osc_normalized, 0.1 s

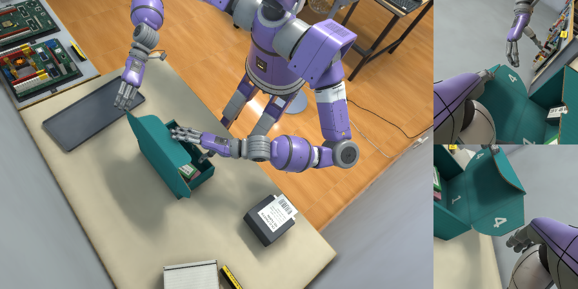R 502 -240 146, 56 -10 -82, 62 71 33, 96, tips 15 -12 123, 21 106 124, 4 107 125, -13 107 121. L 478 72 127, 54 -36 -76, -24 80 -54, 96, tips 17 -9 125, 27 -143 97, 5 -156 100, -19 -146 96. Base. Camera 798 361 960, -42 -27 -87, -68 73 10

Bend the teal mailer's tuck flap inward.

[0.000, 0.000, 0.000, 0.000, 0.000, 0.000, -1.00, 0.000, 0.000, 0.000, 0.000, 0.000, 0.000, 0.000, 0.000, 0.000, 0.000, 0.000, 0.000, 0.014, 0.111, 0.093, 0.025, 0.006, 0.013, -1.00, 0.000, 0.000, 0.000, 0.000, -0.006, 0.000, 0.000, 0.000, 0.000, 0.000, 0.000, 0.000, 0.000, 0.000, 0.000]
